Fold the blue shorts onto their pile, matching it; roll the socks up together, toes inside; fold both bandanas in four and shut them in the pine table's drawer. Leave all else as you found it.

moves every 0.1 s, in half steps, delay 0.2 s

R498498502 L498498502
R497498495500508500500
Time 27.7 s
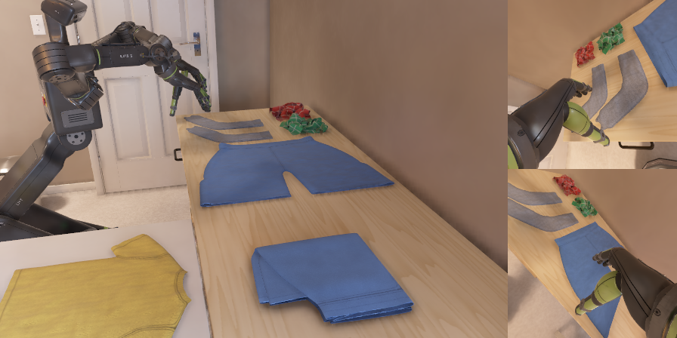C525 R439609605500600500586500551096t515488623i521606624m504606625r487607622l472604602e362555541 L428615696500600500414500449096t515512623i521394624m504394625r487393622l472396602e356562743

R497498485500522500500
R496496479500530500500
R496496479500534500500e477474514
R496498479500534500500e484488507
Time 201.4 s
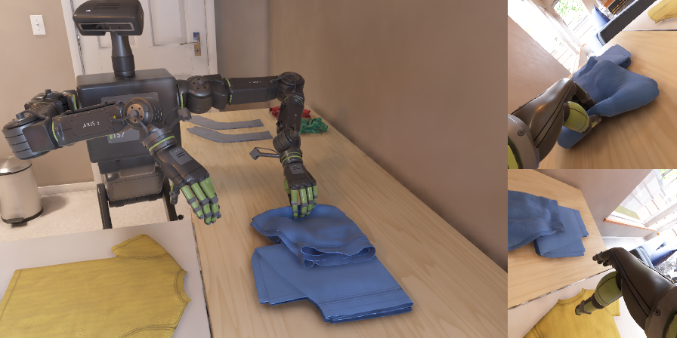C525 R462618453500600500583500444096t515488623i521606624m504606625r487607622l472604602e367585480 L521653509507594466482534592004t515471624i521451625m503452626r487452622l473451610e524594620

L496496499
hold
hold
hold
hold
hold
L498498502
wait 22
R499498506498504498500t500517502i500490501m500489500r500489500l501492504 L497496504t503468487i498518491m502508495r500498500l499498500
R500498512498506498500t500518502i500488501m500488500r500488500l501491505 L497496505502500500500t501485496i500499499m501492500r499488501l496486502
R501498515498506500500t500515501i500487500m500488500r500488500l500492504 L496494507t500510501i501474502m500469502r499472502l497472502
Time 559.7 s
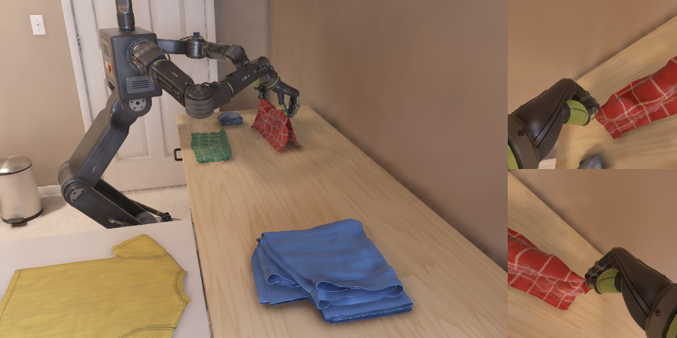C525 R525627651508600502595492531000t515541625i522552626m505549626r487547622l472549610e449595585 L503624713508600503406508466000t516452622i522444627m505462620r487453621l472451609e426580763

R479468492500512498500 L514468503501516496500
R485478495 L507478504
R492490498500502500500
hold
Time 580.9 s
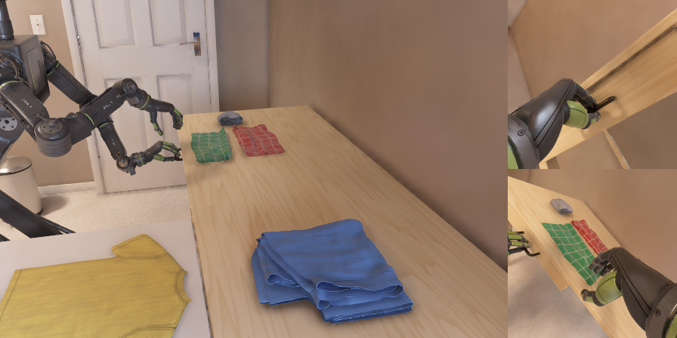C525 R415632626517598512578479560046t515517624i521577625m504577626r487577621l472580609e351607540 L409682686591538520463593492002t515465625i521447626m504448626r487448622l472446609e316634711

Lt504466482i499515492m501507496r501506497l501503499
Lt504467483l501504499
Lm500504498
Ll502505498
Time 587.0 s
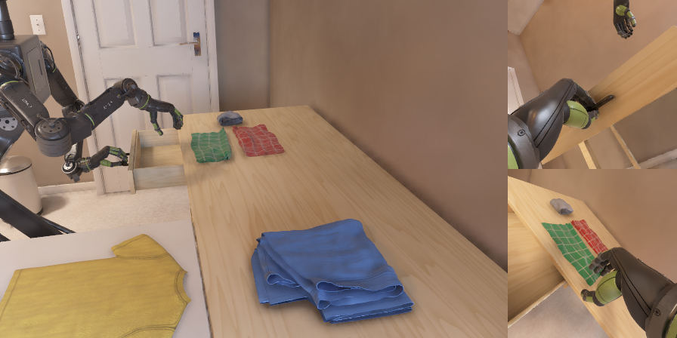C525 R415632626517598512578479560046t515517624i521577625m504577626r487577621l472580609e351607540 L355683675591537520463593494000t515460623i519450624m504451623r487449622l471447610e290642723

L475494493
L475494493
L477496493
L477496493
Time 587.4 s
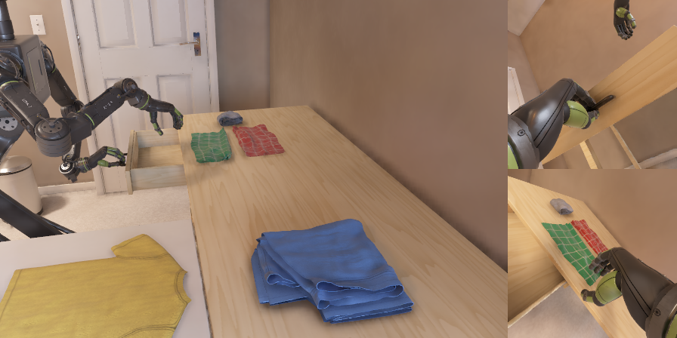C525 R415632626517598512578479560046t515517624i521577625m504577626r487577621l472580609e351607540 L353683675591537520463593494000t515460623i519450624m504451623r487449622l471447610e289642723

L477494493
L477494493
L477494493
L475494493
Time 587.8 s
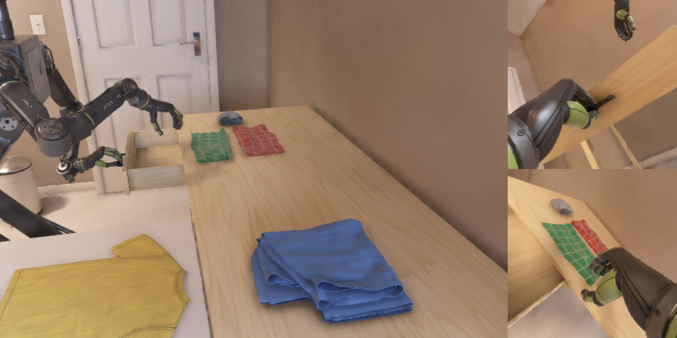C525 R415632626517598512578479560046t515517624i521577625m504577626r487577621l472580609e351607540 L350683674591537520463593494000t515460623i519450624m504451623r487449622l471447610e288643723

L475494493
L477494493
L477494493
L477494493
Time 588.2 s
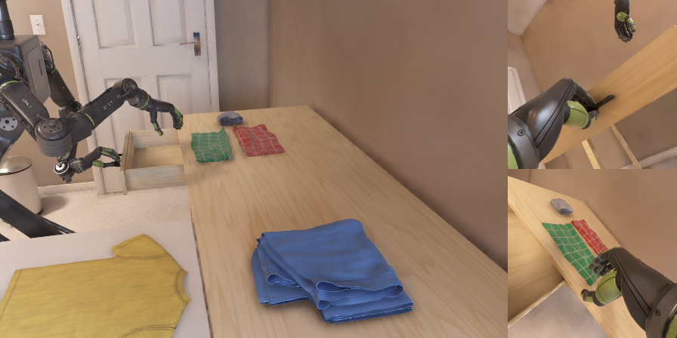C525 R415632626517598512578479560046t515517624i521577625m504577626r487577621l472580609e351607540 L348683673591537520463593494000t515460623i519450624m504451623r487449622l471447610e287643723

L477494493
L477494493
L475494493
L475494493
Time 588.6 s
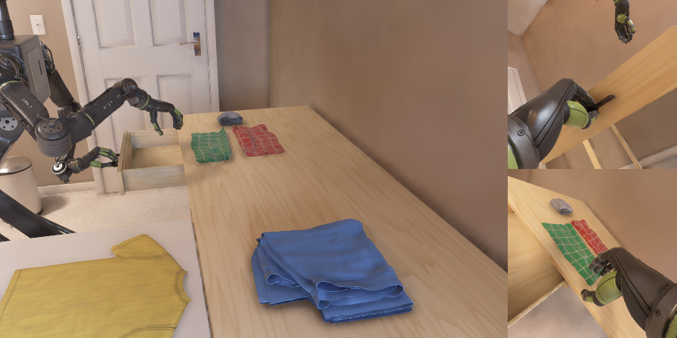C525 R415632626517598512578479560046t515517624i521577625m504577626r487577621l472580609e351607540 L346683673591537521463593494000t515460623i519450624m504451623r487449622l471447610e286643722

L477494493
L477494493
L477494493
L477494493
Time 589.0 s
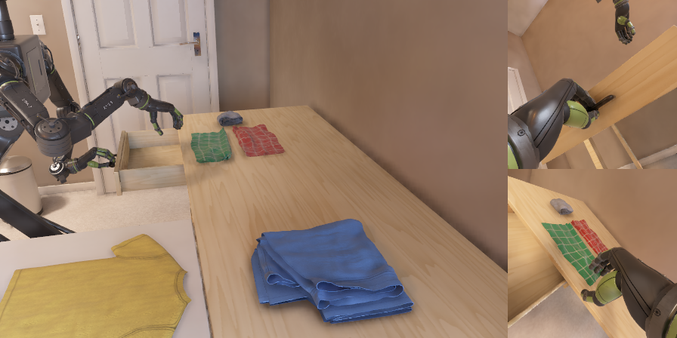C525 R415632626517598512578479560046t515517624i521577625m504577626r487577621l472580609e351607540 L343683672591537521463593494000t515460623i519450624m504451623r487449622l471447610e284644722

L479494494
hold
hold
hold
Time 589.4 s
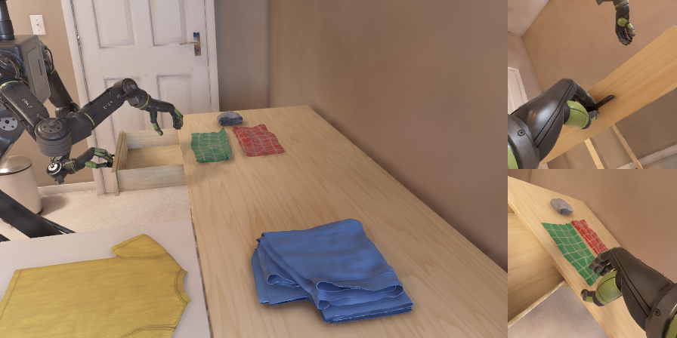C525 R415632626517598512578479560046t515517624i521577625m504577626r487577621l472580609e351607540 L341683672591537521463593494000t515460623i519450624m504451623r487449622l471447610e283644722

L498498500500500500500
hold
hold
hold
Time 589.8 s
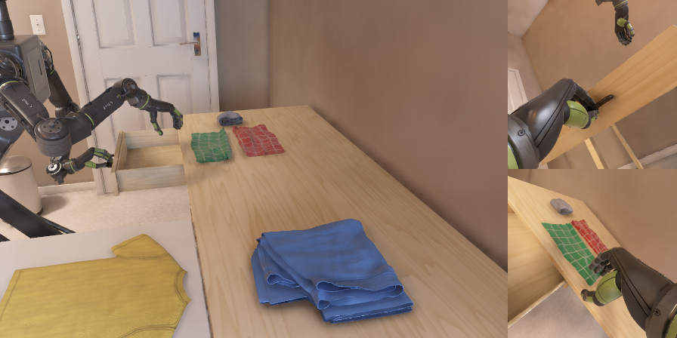C525 R414632626517598512578479560046t515517624i521577625m504577626r487577621l472580609e351607540 L341683672590537521463593495000t515459623i519450624m504452623r488450621l471446610e283644722

L498498502500500500500
hold
L498498500
Lt504470484i501513493
Lt503479490i501510496m500503499r500502499l501502499
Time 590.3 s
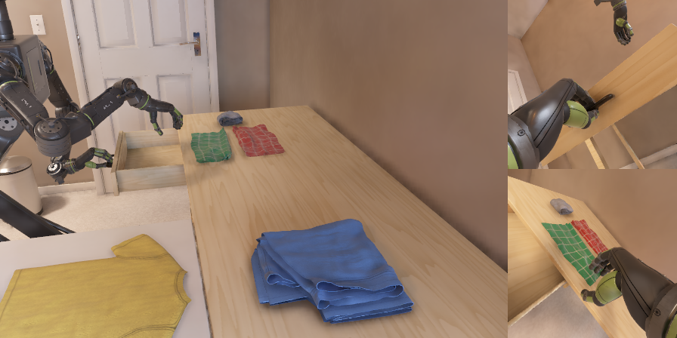C525 R414632626517598512578479560046t515517624i521577625m504577626r487577621l472580609e351607540 L341683672590537521463593497000t515459623i519450624m504452622r488450621l471446610e283644722

Lt500495497i501501499m500501499r500501500l500501500
Lt500503500i500497501m500499500r500498500l500499500
Lt500505500i500495501m500496500r500496500l500498500
Lt500507500i500493501m500493501r500492501l500495500
Lt500516501i500485501m500486501r500485500l501482499
Lt500512502i500486501m500486502r500489500l501487500
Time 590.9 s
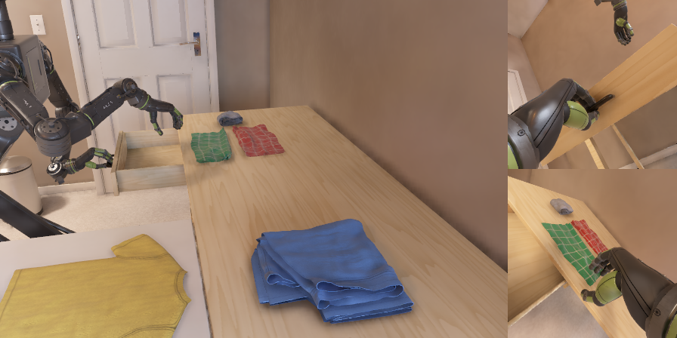C525 R414632626517598512578479560046t515517624i521577625m504577626r487577621l472580609e351607540 L341683672590537521463593496000t515462623i520447624m504450623r488448621l471445610e283644722

Lt500508501i501490501m500487502r500491500
Lr500494500l501497500
hold
Lt500500501
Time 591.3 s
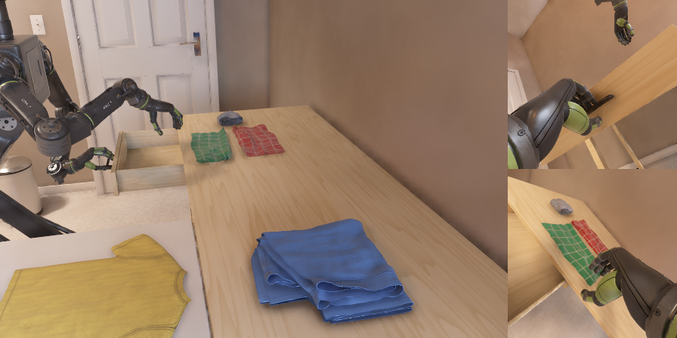C525 R414632626517598512578479560046t515517624i521577625m504577626r487577621l472580609e351607540 L341683672590537521463593496028t515476624i520432626m504435625r487435621l472430610e283644722

hold
Lt500499500
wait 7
L498498502496500499500
L498500502494500499500
L498500500
